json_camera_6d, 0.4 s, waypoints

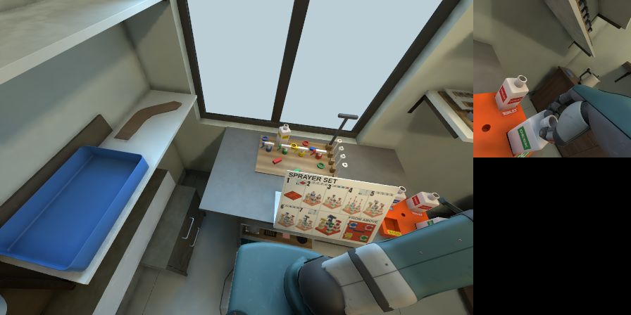R 820 250 667, 12 56 82, 96 -27 5, 18, tips 15 28 125, 24 60 125, 7 63 125. Base. Camera 855, 0 -61 -79
{"arm": {"position": [0.820, 0.250, 0.667], "rotation": [-0.250, -0.783, 0.569, 0.961, -0.271, 0.049], "gripper": 0.018, "thumb": [0.015, 0.028, 0.125], "index": [0.024, 0.060, 0.125], "middle": [0.007, 0.063, 0.125]}, "base": [0.000, 0.000, 0.000]}

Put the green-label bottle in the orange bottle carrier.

{"arm": {"position": [0.820, 0.255, 0.674], "rotation": [-0.252, -0.782, 0.571, 0.961, -0.269, 0.055], "gripper": 0.003, "thumb": [0.016, 0.041, 0.122], "index": [0.023, 0.055, 0.123], "middle": [0.006, 0.057, 0.123]}, "base": [0.000, 0.000, 0.000]}
